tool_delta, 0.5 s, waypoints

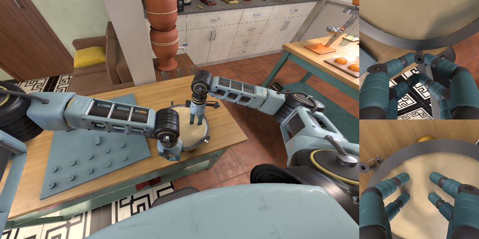R 79 490 351, 0 100 0, -10 0 -99, 29, tips 18 -22 131, 19 23 131, -19 23 130, -19 -23 131. L -34 486 170, -1 100 0, 96 0 -27, 8, tips 18 13 129, 19 -12 130, -19 -5 130, -19 5 130. Base. Head -18 54. Camera 549, 0 81 58, 100 0 0

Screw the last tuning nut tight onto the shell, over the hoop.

R500500505500500500499t499500500i500498500m500500500r500500501 L501494500500500539492t500481491i500532480m500528479r500470479
